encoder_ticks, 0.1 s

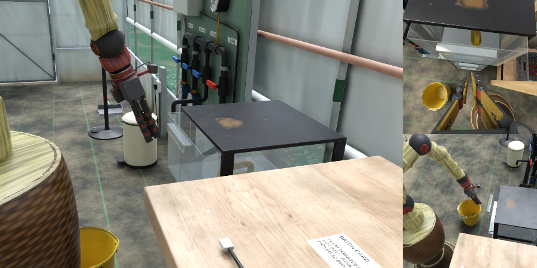R joints -3 4 51 102 113 -17 102, 538 -45 878, 29 -25 -92, -59 -81 3, 9. Torso joints 248. Camera -317 -603 1282, 84 39 -37, 43 -90 4
2013,2091,2624,3208,3337,1859,3211,9,248

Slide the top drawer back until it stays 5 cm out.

1991,2059,2554,3276,3460,1832,3104,45,249
